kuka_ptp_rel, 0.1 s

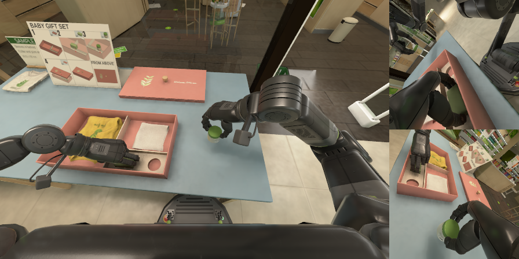R joints 58 38 -44 138 64 -92 28, 345 -70 142, 1 0 -100, 61 79 1, 40, tips 15 19 124, 24 73 125, 6 74 126, -10 43 56, -22 41 51. L joints 60 93 -76 133 109 -47 -72, 276 266 36, 15 -2 -99, 7 100 -1, 65, tips 15 -5 124, 24 -85 126, 6 -86 125, -10 -43 56, -22 -42 51. Torso joints 239. Base. Head 0 52. Camera 109 1 515, 54 0 -84, 0 -100 0

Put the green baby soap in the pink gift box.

R: GRIP(25.5)
L: PTP_REL {A1 -0.09, A2 -0.03, A3 -0.07, A4 -0.06, A5 -0.04, A6 0.10, A7 -0.10}
L: GRIP(50.3)
